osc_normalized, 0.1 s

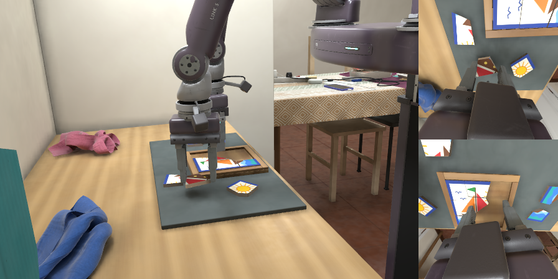R 421 -83 60, 1 0 -100, 23 -97 0, 63. L 483 87 50, 0 -1 -100, -98 21 0, 49. Base. Camera 575 809 345, -15 -94 -29, -98 18 -5

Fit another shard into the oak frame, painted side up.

[0.018, -0.117, 0.007, 0.001, 0.002, -0.059, -0.34, -0.066, -0.104, 0.021, -0.001, 0.000, -0.187, 0.01, 0.000, 0.000, 0.000]
